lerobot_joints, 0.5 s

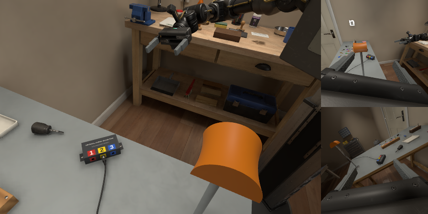R joints -9 68 1 127 -19 -3 -98, 505 -331 214, 77 61 -21, 56 -79 -23, 105. L joints 42 69 -28 129 -33 8 -105, 501 224 339, 49 -85 -19, -87 -45 -19, 110. Torso joints 767. Camera 752 211 471, -33 -68 -65, -92 37 8
{"right_j1.pos": -8.8, "right_j2.pos": 68.0, "right_j3.pos": 1.4, "right_j4.pos": 127.0, "right_j5.pos": -19.5, "right_j6.pos": -2.9, "right_j7.pos": -98.0, "right_grip.pos": 95, "left_j1.pos": 42.0, "left_j2.pos": 68.9, "left_j3.pos": -28.2, "left_j4.pos": 128.6, "left_j5.pos": -33.2, "left_j6.pos": 8.3, "left_j7.pos": -105.2, "left_grip.pos": 100, "t1.pos": 766.8}

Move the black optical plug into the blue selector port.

{"right_j1.pos": 32.2, "right_j2.pos": 53.8, "right_j3.pos": -20.5, "right_j4.pos": 115.8, "right_j5.pos": -47.4, "right_j6.pos": -7.1, "right_j7.pos": -104.3, "right_grip.pos": 85, "left_j1.pos": 41.7, "left_j2.pos": 69.1, "left_j3.pos": -28.2, "left_j4.pos": 128.5, "left_j5.pos": -32.9, "left_j6.pos": 8.5, "left_j7.pos": -105.4, "left_grip.pos": 100, "t1.pos": 767.8}
